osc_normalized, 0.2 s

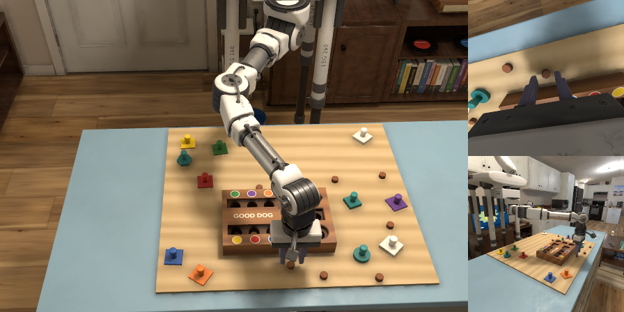R 893 -34 49, 0 1 -100, 0 -100 -1, 34. Base. Camera 1589 -194 1093, -71 2 -71, 3 100 0

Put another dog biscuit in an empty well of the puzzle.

[-0.009, 0.006, -0.076, 0.001, 0.000, 0.021, 0.38, 0.000, 0.000, 0.000]
